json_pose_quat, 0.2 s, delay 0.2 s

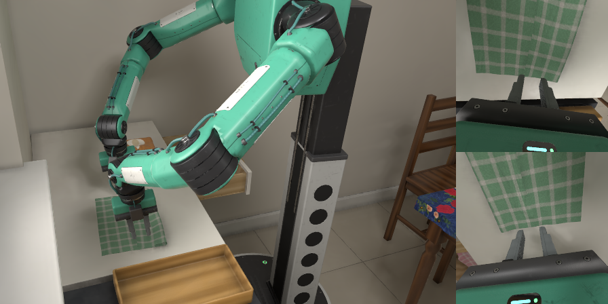R 500 -85 830, -13 -2 -99, 99 6 -13, 29. L 469 169 831, -14 -1 -99, -99 -5 14, 29. Base. Camera 524 1142 1633, -25 -84 -49, -97 25 7
{"right": {"position": [0.500, -0.085, 0.830], "rotation": [0.043, -0.683, -0.728, 0.051], "gripper": 0.029}, "left": {"position": [0.469, 0.169, 0.831], "rotation": [0.050, 0.724, -0.686, -0.046], "gripper": 0.029}, "base": [0.000, 0.000, 0.000]}

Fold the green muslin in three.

{"right": {"position": [0.544, -0.081, 0.831], "rotation": [0.016, -0.684, -0.729, 0.018], "gripper": 0.034}, "left": {"position": [0.515, 0.173, 0.832], "rotation": [0.018, 0.727, -0.686, -0.019], "gripper": 0.034}}
